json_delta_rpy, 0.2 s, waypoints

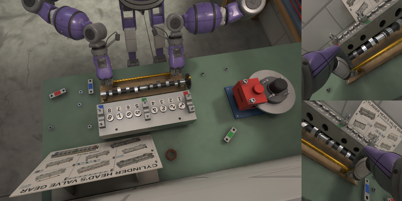R 411 -230 52, 8 0 -100, 100 0 8, 0, tips 15 37 124, 16 59 125, 6 44 71, -10 40 63. L 411 54 53, 8 1 -100, -100 0 -8, 0, tips 16 -37 124, 17 -59 125, 6 -44 71, -10 -41 63. Base. Camera 842 -148 868, -35 9 -93, 18 98 3

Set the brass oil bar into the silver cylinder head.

{"right": {"position": {"x": -0.1, "y": 0.3, "z": 0.1}, "thumb": {"thumb_x": 1.8, "thumb_y": 15.8, "thumb_z": -5.6}, "index": {"index_x": 1.9, "index_y": -16.0, "index_z": -6.0}, "middle": {"middle_x": 0.0, "middle_y": -0.1, "middle_z": -2.2}, "ring": {"ring_x": 0.0, "ring_y": 0.0, "ring_z": -2.8}}, "left": {"position": {"x": -0.1, "y": -0.4, "z": 0.3}, "thumb": {"thumb_x": 1.6, "thumb_y": -15.1, "thumb_z": -5.9}, "index": {"index_x": 1.5, "index_y": 15.8, "index_z": -5.8}, "middle": {"middle_x": 0.0, "middle_y": 0.0, "middle_z": -2.3}, "ring": {"ring_x": 0.0, "ring_y": 0.0, "ring_z": -2.7}}}
